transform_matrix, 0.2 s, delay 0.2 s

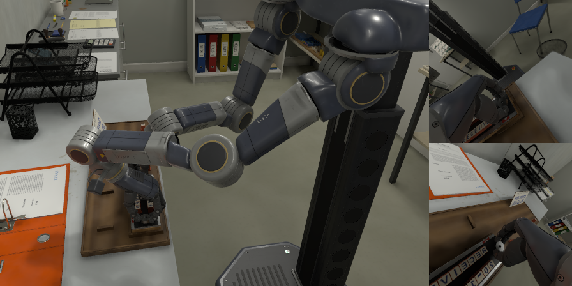R 495 -78 800, 1 0 -100, 51 -86 0, 16, tips 14 31 124, 23 60 125, 5 63 124, -10 43 56, -22 42 51. L 489 99 799, 0 0 -100, 100 -7 0, 17, tips 16 -31 124, 23 -63 125, 7 -64 125, -10 -43 56, -22 -42 51. Base. Camera 481 807 1461, -19 -82 -54, -98 20 4
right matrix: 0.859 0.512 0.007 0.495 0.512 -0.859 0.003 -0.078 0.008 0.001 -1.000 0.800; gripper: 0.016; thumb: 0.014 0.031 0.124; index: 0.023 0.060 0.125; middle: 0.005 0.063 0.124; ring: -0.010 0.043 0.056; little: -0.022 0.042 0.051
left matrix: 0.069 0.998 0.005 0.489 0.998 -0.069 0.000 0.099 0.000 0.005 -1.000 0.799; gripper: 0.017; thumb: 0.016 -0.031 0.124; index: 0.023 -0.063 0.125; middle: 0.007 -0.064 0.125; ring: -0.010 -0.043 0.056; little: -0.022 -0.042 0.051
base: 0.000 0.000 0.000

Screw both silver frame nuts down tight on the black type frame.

right matrix: 0.900 0.435 0.003 0.495 0.435 -0.900 0.004 -0.077 0.004 -0.002 -1.000 0.800; gripper: 0.001; thumb: 0.017 0.050 0.118; index: 0.023 0.055 0.123; middle: 0.005 0.051 0.119; ring: -0.010 0.042 0.056; little: -0.021 0.041 0.051
left matrix: 0.165 0.986 0.003 0.488 0.986 -0.165 -0.001 0.098 -0.001 0.003 -1.000 0.800; gripper: 0.003; thumb: 0.016 -0.048 0.118; index: 0.022 -0.058 0.123; middle: 0.006 -0.057 0.122; ring: -0.010 -0.042 0.056; little: -0.021 -0.041 0.051
